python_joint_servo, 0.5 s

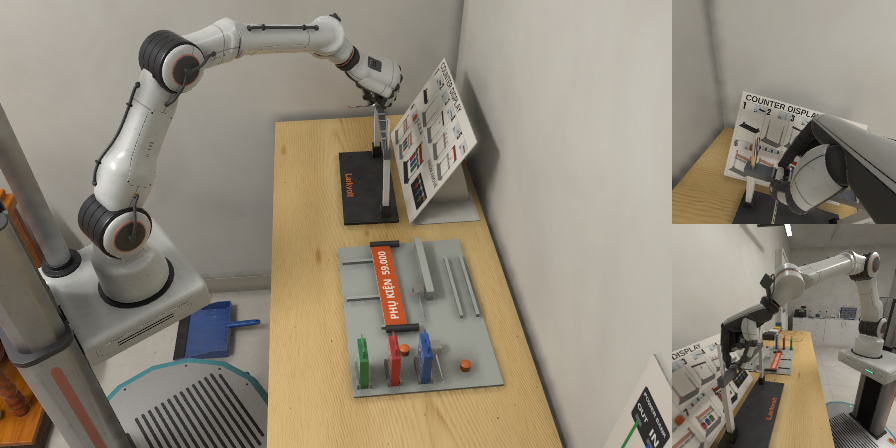R joints -7 30 79 -38 41 63, 839 75 243, 22 27 -94, 75 -66 -1, 9, tips 22 44 176, 22 86 178, 9 64 89, -14 62 79, -31 59 72. Torso joints 555. Base. Camera -112 -1056 1168, 42 60 -68, 80 -60 -3
arm.servo_j([-0.130, 0.525, 1.383, -0.663, 0.715, 1.098])
arm.gripper.move(0.009)
arm.move_thumb(0.022, 0.044, 0.176)
arm.move_index(0.022, 0.086, 0.178)
arm.move_middle(0.009, 0.064, 0.089)
arm.move_ring(-0.014, 0.062, 0.079)
arm.move_little(-0.031, 0.059, 0.072)
torso.move(0.555)
base.move(0.000, 0.000, 0.000)

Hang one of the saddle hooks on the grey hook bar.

arm.servo_j([-0.130, 0.526, 1.383, -0.665, 0.714, 1.100])
arm.gripper.move(0.011)
arm.move_thumb(0.022, 0.043, 0.176)
arm.move_index(0.022, 0.087, 0.178)
arm.move_ring(-0.015, 0.062, 0.079)
arm.move_little(-0.030, 0.059, 0.072)
